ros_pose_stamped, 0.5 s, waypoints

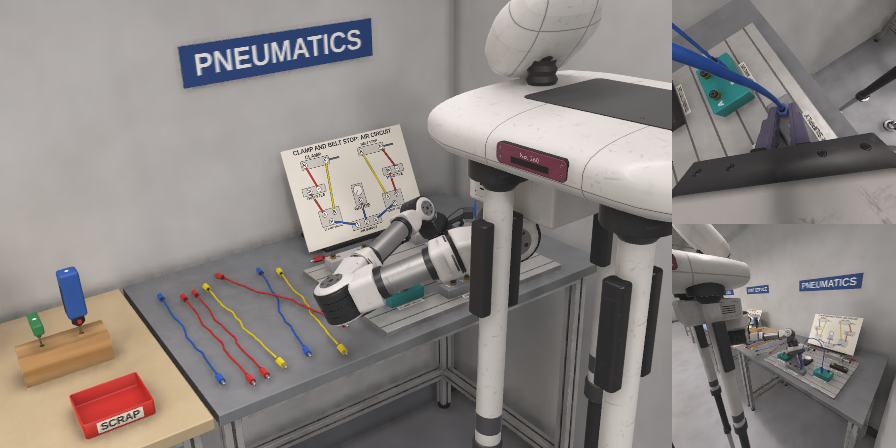R 522 -185 67, -28 -63 -72, -92 39 1, 14. Base. Camera -699 938 892, 79 -47 -39, -53 -85 -6
pose: {position: {x: 0.5218, y: -0.1854, z: 0.0665}, orientation: {x: 0.515, y: -0.773, z: 0.200, w: 0.312}}
gripper: {position: 0.0144}
base: {forward: 0.0000, left: 0.0000, turn_left: 0.000}

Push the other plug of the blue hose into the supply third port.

pose: {position: {x: 0.5225, y: -0.1858, z: 0.0665}, orientation: {x: 0.515, y: -0.772, z: 0.207, w: 0.309}}
gripper: {position: 0.0302}
base: {forward: -0.0002, left: -0.0001, turn_left: 0.000}
